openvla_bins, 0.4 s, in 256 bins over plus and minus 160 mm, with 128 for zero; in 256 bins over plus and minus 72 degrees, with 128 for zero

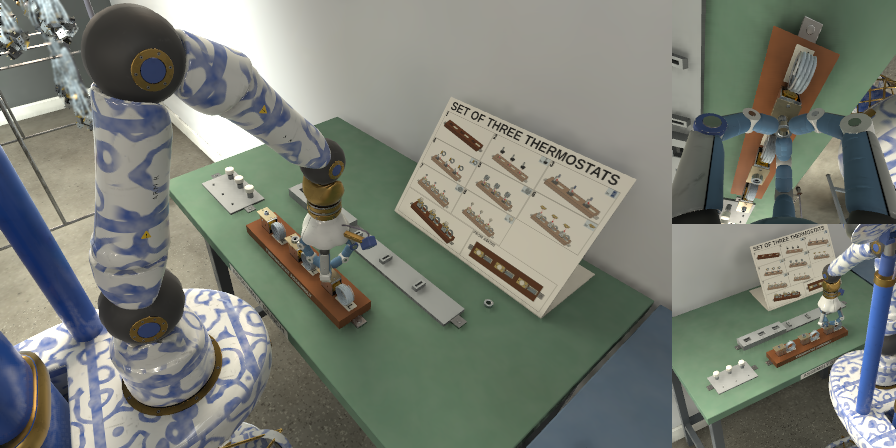R -17 89 878, 2 76 66, -89 32 -34, 14, tips 0 -15 132, 13 7 132, -13 7 132. Base. Camera 1559, -2 -76 -65

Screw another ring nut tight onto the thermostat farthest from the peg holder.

129 130 130 128 128 128 0 128 128 128 128 128 128 128 128 128 128 128 128
